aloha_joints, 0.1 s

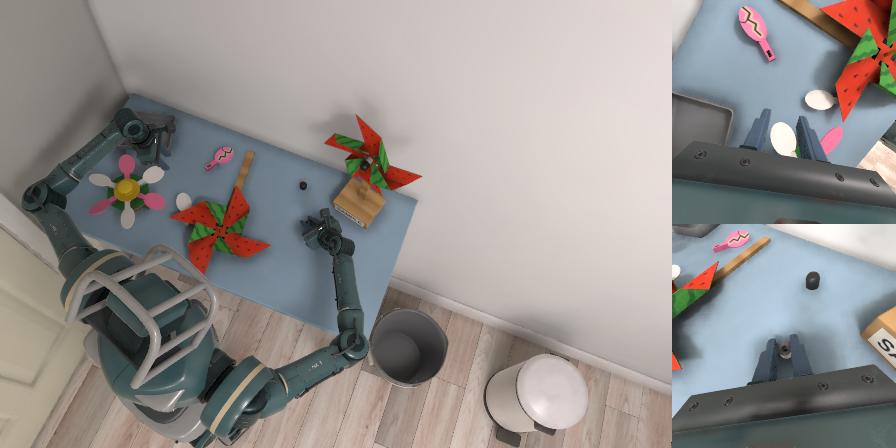R joints 65 25 -79 68 -73 40 -51, 594 -2 21, 24 75 -62, 95 -30 1, 18. L joints 39 73 -25 95 88 -93 142, 450 432 130, 17 -22 -96, -79 -61 0, 37. Torso joints 438. Base. Camera 15 -376 1612, 36 17 -92, 59 -80 8
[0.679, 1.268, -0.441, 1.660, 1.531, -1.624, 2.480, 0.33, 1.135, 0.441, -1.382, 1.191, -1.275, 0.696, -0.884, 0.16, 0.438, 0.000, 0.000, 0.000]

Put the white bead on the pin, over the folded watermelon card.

[0.678, 1.269, -0.441, 1.661, 1.531, -1.623, 2.480, 0.33, 1.151, 0.455, -1.399, 1.237, -1.296, 0.684, -0.831, 0.00, 0.438, 0.000, 0.000, 0.000]
